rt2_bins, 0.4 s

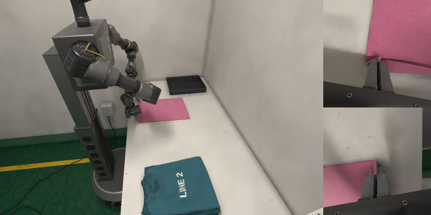R 240 18 31, 25 10 -96, -97 4 -25, 3. L 245 272 31, 25 -1 -97, -9 -100 -1, 4. Base. Camera 331 -945 875, 8 79 -61, 99 -12 -3

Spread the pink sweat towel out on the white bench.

0 115 128 124 129 144 130 253 115 129 124 129 144 128 255 128 128 128
